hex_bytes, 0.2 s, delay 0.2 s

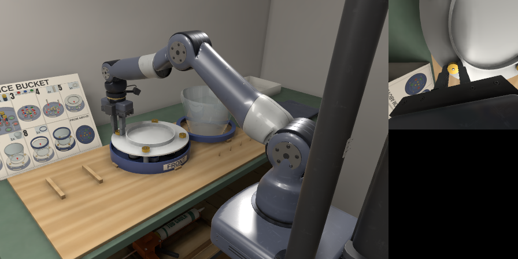R -257 486 1002, 0 100 0, 88 0 -48, 24. Base. Camera 583, 2 42 91, 100 -4 0

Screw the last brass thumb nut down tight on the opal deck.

8028038027F37FECFCFFF800800800
